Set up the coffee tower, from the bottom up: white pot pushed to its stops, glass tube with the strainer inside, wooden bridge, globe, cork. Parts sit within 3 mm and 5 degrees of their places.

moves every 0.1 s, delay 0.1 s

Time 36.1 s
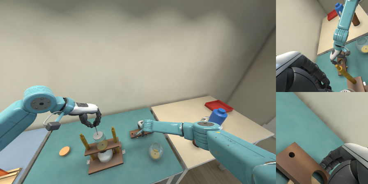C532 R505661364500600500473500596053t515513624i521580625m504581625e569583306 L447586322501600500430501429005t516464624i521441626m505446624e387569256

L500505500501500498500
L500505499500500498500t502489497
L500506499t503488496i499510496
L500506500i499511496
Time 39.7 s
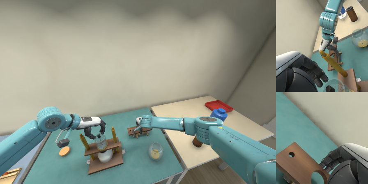C532 R501649363500600501473499596053t516513624i521580626m504580625e570577309 L447604322505600501430504428026t515474624i522433626m504433625e387578249

R469454491 L472478523500488500500t500517500i500483500m500483500
R469455490e481482511 L462494527499486501500t500518500i500483500m500483500
R468456489e479482510 L456509523499486501500t500514500i500487500m500487500
R467457489e475482509 L455520516500487501500
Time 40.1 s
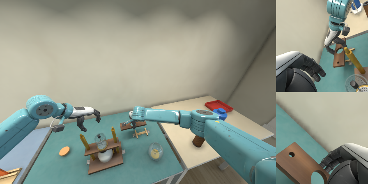C532 R490632360500600501473499596053t516513624i521580626m504580625e564571313 L438596329505600501440504420056t515488625i522417626m504417625e386573252

R467458487e473483507 L455529508500487501500
R467458486e472482506 L456533502500487501500
R467459484e470482504 L459536497500487501500
R466460481e468482502 L461537493500488501500
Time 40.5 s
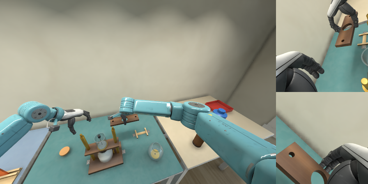C532 R475612354500600500473500596053t516513624i521580626m504580625e554564316 L418606334503600501459502409077t515499624i522407626m504408625e383574246

R466462478e467482500 L462538491500489501500
R466466474e466483498 L463540489500489501500
R467473468 L464540489500489501500
R469480462 L465540490500489501500
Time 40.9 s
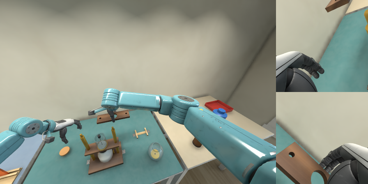C532 R461597345500600500473500596053t516513624i521580626m504580625e540556316 L402622331502600501475501403077t515499624i522407626m504407625e380578237

R473490457 L465541492500490501500
R478499457e474496491 L466542494500490501500
R485504465e481491494 L467541497499491501500
R492505475t500519497m500492498e488489497 L469540500499491501500
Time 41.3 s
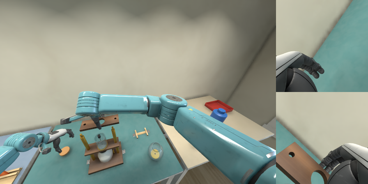C532 R449592328500600501473500596053t516513624i521580626m504580625e528554313 L387639328501600501489501401077t515499624i522407626m504407625e381582232

R497504487500500500500e495492499 L475533503500493501500
L482524504500495501500
L490512504
hold
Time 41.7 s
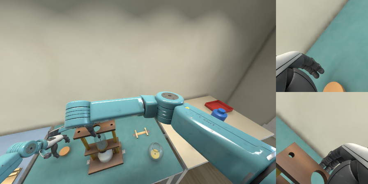C532 R447593321500600501474499596053t515512624i521580626m504580625e525551312 L376653328500600500499500400077t515499624i522407626m504407625e385586236

hold
R500500500
hold
R500501500
R500503501500499500500e501498501
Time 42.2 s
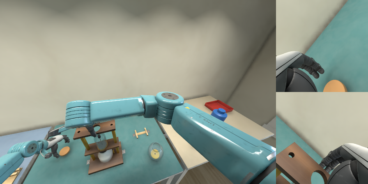C532 R447593321500600501474499596053t515512624i521580626m504580625e525551312 L375654329500600500500500400077t515499624i522407626m504407625e385586237

R501505501e503495502
R501505501500499501500e502494502
R500505500e503495502
R500505501e502499501
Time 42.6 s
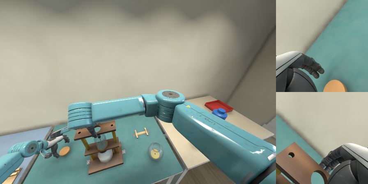C532 R447595322500600501472499596053t515512624i521580626m504580625e526550312 L375654329500600500500500400077t515499624i522407626m504407625e385586237

R500505501
R500505500
R500505499
R500505500
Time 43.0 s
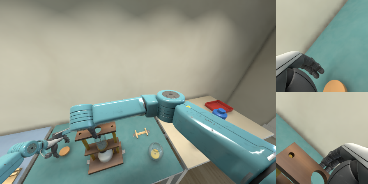C532 R447597322500600501472499596053t515512624i521580626m504580625e526550313 L375654329500600500500500400077t515499624i522407626m504407625e385586237

R500505500
R500505500
R500505500
R500505500
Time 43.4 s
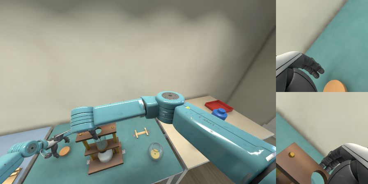C532 R447600322500600501472499596053t515512624i521580626m504580625e526551312 L375654329500600500500500400077t515499624i522407626m504407625e385586237

R500504500
hold
hold
Rt500515498i500491499m500494499 L499508499500499500500t500498500i499502500m500503500
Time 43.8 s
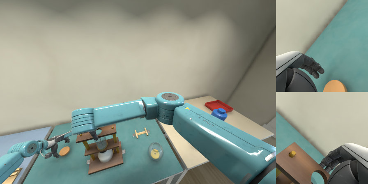C532 R447601322499600501472499596053t515512624i521580626m504580625e526552312 L375654329500600500500500400077t515499624i522407626m504407625e385586237

Rt500505500i500497500m500498500 L499516499t500495500i499504500m500504500
Rt500499500i500501500m500501500 L499519499i500504500m500504500
Rt500499500m500501500 L499517500t500496500i500502500m500501500
Rt500499500i500502500m500502500 L500511500t500499500i500501500m500502500
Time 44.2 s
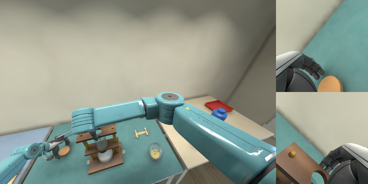C532 R447601322500600501472499596056t515510624i521581626m504581625e526552312 L375660328500600500501500400069t515495624i521411626m504411625e387587238

Rt500498500i500502500m500502500 L500505500t500494500i500506500m500507500
Rt500495500i500506500m500506500 Lt500489500i500511500m500512500
R500498500t500493500i500508500m500507500 Lt500498500i500502500m500503500
R501490500t500495500i500506500 Lt500492500i500504500m500502500
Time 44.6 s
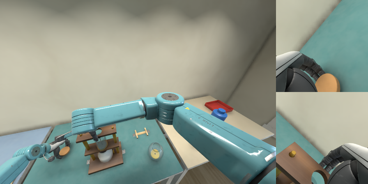C532 R447601322500600501472499596061t515508624i521584626m504584625e526552312 L375662328500600500501500400058t515490625i521417626m504418626e389588239

R503481500500499500500t500499500i500502500m500502500 Lt500486498i500508499m500504499
R514478502500495500500t500498500i500502500m500503500 Lt501480497i500512498m500507498
R528480504500490500500 Lt501484498i500511499
R543484507499487500500 Lt501482497i499513498m500508498
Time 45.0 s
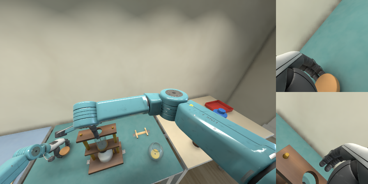C532 R451594322499600501468499595072t515503624i522590626m504590625e529549314 L375662328500600500501500400050t515485624i521419625m504420625e389588239

R552489507499485499500e563492514 Lm500508499
R556495506500485499500
R557502504500485499500
R556510502499486500500
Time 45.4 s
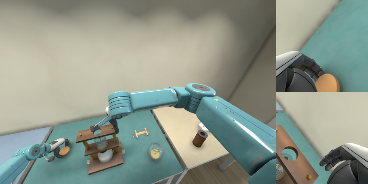C532 R472590325500600501449499586074t515502624i522591626m504591625e553547319 L375662328500600500501500400050t515485624i521420625m504421625e389588239

R554518500499486500500
R551526499499487499500e562510482
R547532498500487499500e557509478
R543537497500488499500e551509476
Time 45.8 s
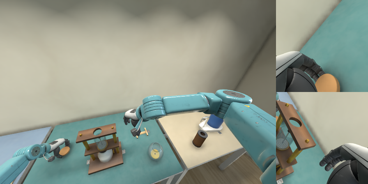C532 R494598325500600500433500574074t515502624i522591626m504591625e581551315 L375662328500600500501500400050t515485624i521420625m504421625e389589239

R541541497499488500500
R539543498499489500500
R538543498500489500500
R538542499500490499500
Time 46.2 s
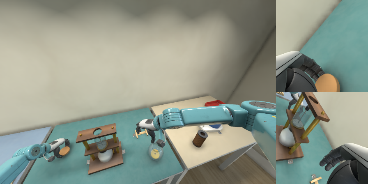C532 R511615323500600500421500561074t515502624i522591626m504591625e601555303 L375662328500600500501500400050t515485624i521420625m504421625e389588239

R537540500500491499500
R531533500500492500500
R523524500500494500500
R512513500
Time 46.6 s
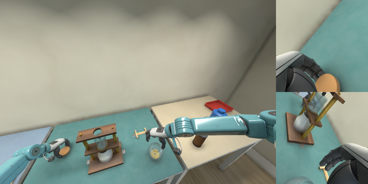C532 R525630323500600500414500551074t515502624i522591626m504591625e611556294 L375662328500600500501500400050t515485624i521420625m504421625e389588239

hold
hold
R500500501
hold
hold
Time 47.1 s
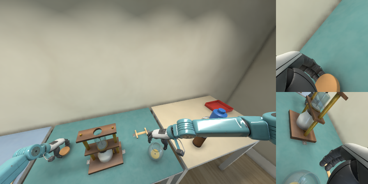C532 R527632323500600500413500550074t515502624i522591626m504591625e612557292 L375662328500600500501500400050t515485624i521420625m504421625e389588239

R500508500t500505500i500496500m501495500
R500517499
R500521499m500496500
R500519500500500501500t500504500m500499500
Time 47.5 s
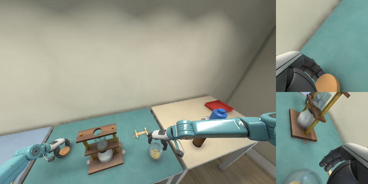C532 R527636323501600500413501550068t515505624i522588626m504588625e611558293 L375662328500600500501500400050t515485624i521420625m504421625e389588239

R500512501t500509500i499495500m500497500
R500506500t500504500i500496500m500495500
Rt500504500i500492500m500490500
Rt500504500i500496500m500495500
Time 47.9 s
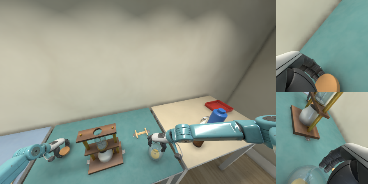C532 R527641323500600500413500550057t515512624i521584626m504584625e610561293 L375662328500600500501500400050t515485624i521420625m504421625e389588239

Ri500496500m500495500
Rt500504500i500495500m500499500
Rt500505499m500497499
Rt501512499i500492499m500495499
Rt501518497i499489498m500493498
R500498500m500494499
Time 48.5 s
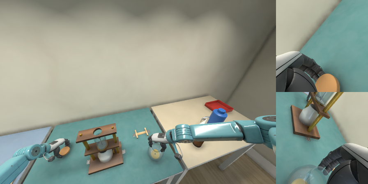C532 R527641323500600500413500550049t515515624i521578626m504578625e610561293 L375662328500600500501500400050t515485624i521420625m504421625e389588239

R499490500t501519497i499488498m500492499
R495479500i500487498
R487467500e498486507
R479458499t501519497
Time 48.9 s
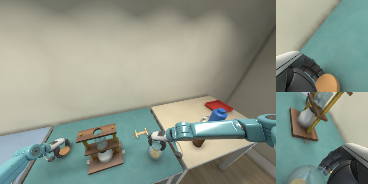C532 R525636323500600500413500550047t515515624i521577626m504577626e611559293 L375662328500600500501500400050t515485624i521420625m504421625e389588239

R473454499
R471454497
R471454497
R471454496
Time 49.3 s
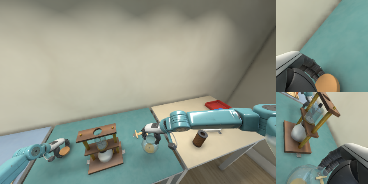C532 R515617322500600500413500550047t515515624i521577626m504577626e607554298 L375662328500600500501500400050t515485624i521420625m504421625e389588239

R470454495
R470454494e475481520
R470454494e472477520
R470455494
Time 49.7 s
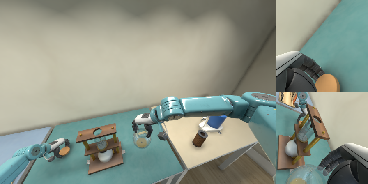C532 R502598320500600500413500550047t515515624i521577626m504577626e598548306 L375662328500600500501500400050t515485624i521420625m504421625e389589239

R469456494
R468456494
R465458494
R462461494
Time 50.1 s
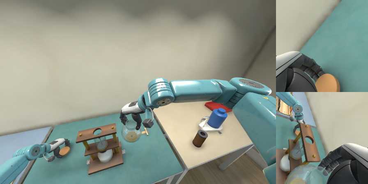C532 R489580318500600500413500550047t515515624i521577626m504577626e585539314 L375662328500600500501500400050t515485624i521420625m504421625e389588239

R458467496e455476509
R455474498
R451484502
R449495506 Lt500481497i500512499m501507499
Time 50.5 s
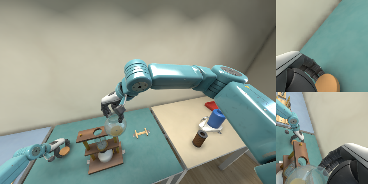C532 R471568316500600500413500550047t515515624i521577626m504577626e567530318 L375662328500600500501500400050t515485624i521420625m504421625e389588239

R450505509
R454511511
R465512510
R477510508
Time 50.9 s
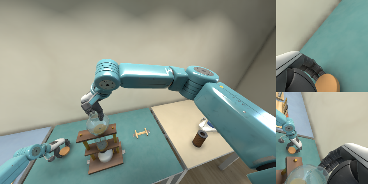C532 R452570320501600499413501550047t515515624i521577626m504577626e547530318 L375663328500600500501500400050t515485624i522420625m504420625e389588239

R489506505
hold
hold
hold
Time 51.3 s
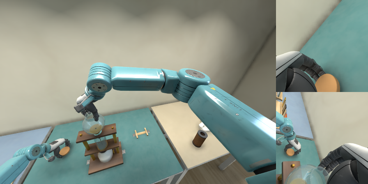C532 R447572322500600500413500550047t515515624i521577626m504577626e541532317 L375662328500600500501500400050t514485624i522420625m505420625e389588239

R500500500
R500501500501500500500
R500501499
R500501499502499499500
R499501499
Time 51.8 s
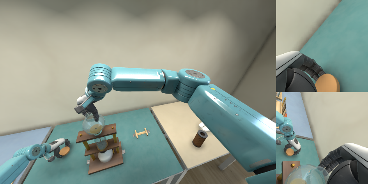C532 R447573322500600501413499550047t515515624i521577626m504577626e541532317 L375662328500600500501500400050t514485624i522420625m505420625e389588239

R499501499502500499500e498495499 Lt502481497
R500502499
R500503499501500500500
R500503500501500500500
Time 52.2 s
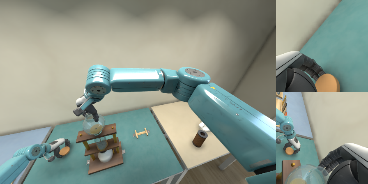C532 R447573321501600503413499549047t515515624i521577626m504577626e540531317 L375662328500600500501500400050t515485624i522420625m505421625e389588239

R501504500
R500504500
R500505500
R500505500
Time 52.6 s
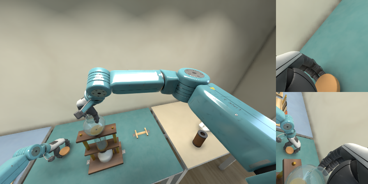C532 R447575321501600504413499549047t515515624i521577626m504577626e540532317 L375662328500600500501500400050t515485624i522420625m505421625e389588239

R500505500t501518497i499489498m501493498
R500505500
R500505500
R500503500
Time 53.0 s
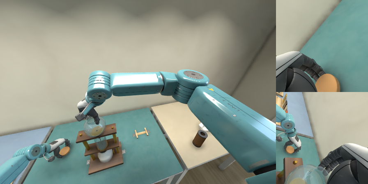C532 R447577321501600504413499549047t515515624i521577626m504577626e540533317 L375662328500600500501500400050t515485624i522420625m505421625e389588239

Rt501519497i499488498 Lt503481497
hold
hold
R500501500t501510499i500494499m500496499 L502488500
